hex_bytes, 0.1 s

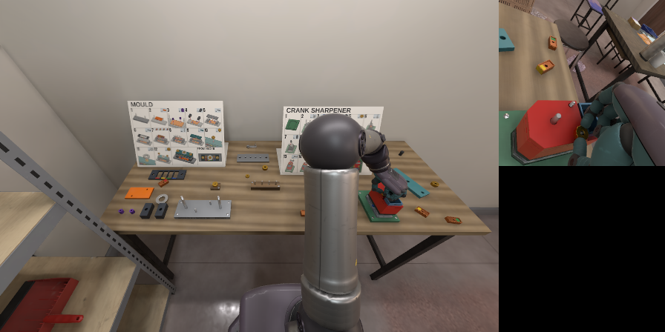R 485 547 398, 9 100 -3, 80 -9 -59, 5, tips 17 32 106, 18 60 108, 7 44 69, -10 40 61, -21 39 56. Base. Head 0 45. Camera 1418, 0 71 71, 100 0 0

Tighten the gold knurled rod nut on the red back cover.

7FA7ED803808816AB1FFF8008008008087F57F38008017E88017FE7E0800800800800800800800800
